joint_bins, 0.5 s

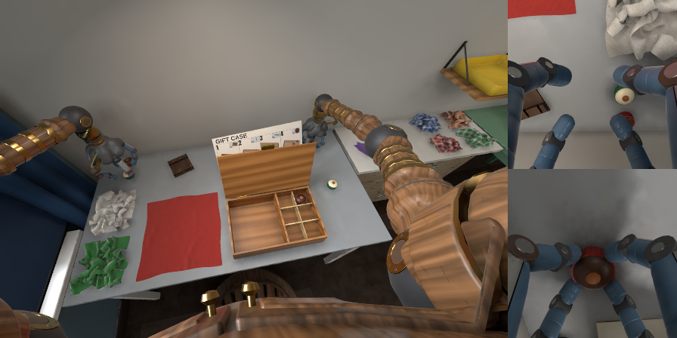R joints 40 65 -92 42 74 -70 -130, 808 -482 28, 0 0 -100, -70 71 0, 44, tips 0 -31 178, 32 0 178, 0 33 178, -32 0 178. L joints 62 79 -101 90 79 -79 -17, 696 449 187, 0 0 -100, -69 72 1, 70, tips 0 45 179, 44 0 179, 0 -45 178, -45 0 179. Torso joints 478. Base. Camera 109 -13 910, 55 -11 -83, -19 -98 0

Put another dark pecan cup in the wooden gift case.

130 129 128 132 127 126 130 38 128 128 128 128 128 128 128 128 128 128 128 128 128 128 128 128 128 128 128 92 128 128 128 128 128 128 128 128 128 128 128 128 128 128 128 128
